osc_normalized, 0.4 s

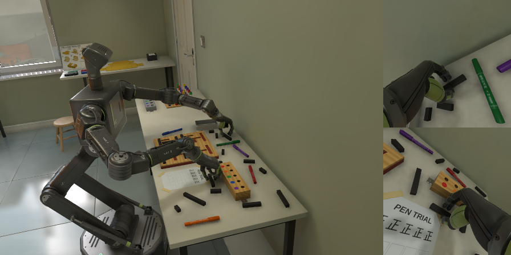R 566 -227 23, 2 1 -100, 98 22 2, 21, tips 15 29 124, 24 65 125, 6 65 125, -10 40 66, -21 39 59. L 652 216 22, 0 1 -100, -87 -50 -1, 28, tips 15 -25 124, 24 -68 126, 6 -68 125, -10 -40 66, -21 -39 60. Base. Camera 606 -1416 832, -9 90 -42, 100 6 -7

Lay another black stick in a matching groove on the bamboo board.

[-0.002, 0.002, -0.053, 0.000, 0.000, 0.000, 0.56, 0.000, 0.000, 0.000, 0.000, 0.000, 0.000, 0.000, 0.000, 0.000, 0.000, 0.000, 0.000, 0.000, 0.000, 0.000, -0.005, -0.001, -0.054, 0.000, 0.000, 0.000, 0.44, 0.000, 0.000, 0.000, 0.000, 0.000, 0.000, 0.000, 0.000, 0.000, 0.000, 0.000, 0.000, 0.000, 0.000, 0.000, 0.000, 0.000, 0.000]
